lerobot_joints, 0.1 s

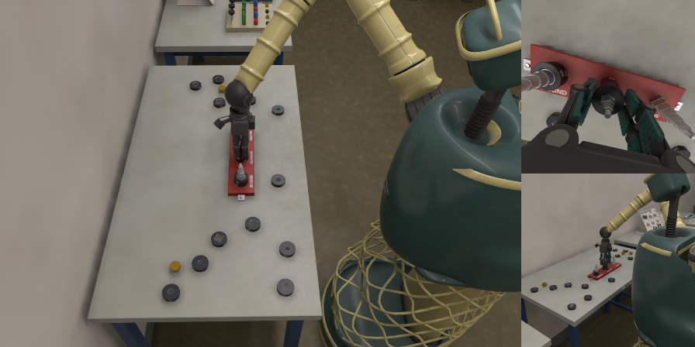R joints 139 33 25 117 -60 -48 44, 652 -235 79, 0 1 -100, 9 -100 -1, 48. Torso joints 613. Base. Camera 509 769 1153, 5 -64 -77, -100 -8 1
{"j1.pos": 139.3, "j2.pos": 33.3, "j3.pos": 24.8, "j4.pos": 117.4, "j5.pos": -60.1, "j6.pos": -48.3, "j7.pos": 43.7, "grip.pos": 43, "t1.pos": 613.4, "forward.pos": 0.0, "left.pos": 0.0, "turn_left.pos": 0.0}

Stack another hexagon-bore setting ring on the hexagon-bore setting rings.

{"j1.pos": 139.1, "j2.pos": 33.1, "j3.pos": 24.6, "j4.pos": 117.4, "j5.pos": -60.2, "j6.pos": -48.0, "j7.pos": 43.8, "grip.pos": 34, "t1.pos": 612.8, "forward.pos": -0.1, "left.pos": 0.0, "turn_left.pos": 0.0}
